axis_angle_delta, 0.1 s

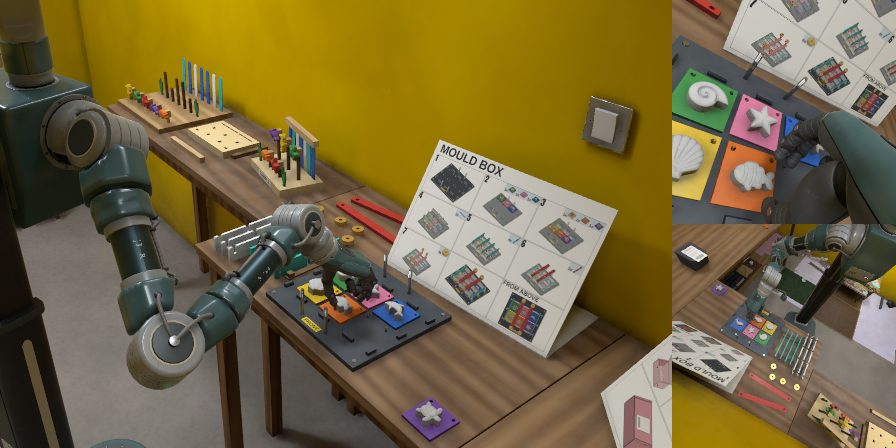R 355 -432 60, 1 1 -100, 87 -50 0, 38, tips 15 21 124, 23 74 125, 6 74 125, -10 40 65, -21 40 59. Base. Camera -521 -1031 833, 71 50 -50, 59 -81 2

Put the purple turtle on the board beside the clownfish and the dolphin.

position: -2.6 -5.4 0.6; rotation: 0.08 -0.04 -1.00 1.0; gripper: 4.3; thumb: 0.0 -0.4 0.0; index: 0.0 0.2 0.0; middle: 0.1 0.1 0.0; ring: 0.0 0.0 0.1; little: 0.0 0.0 0.0
base: 0.0 0.0 0.0
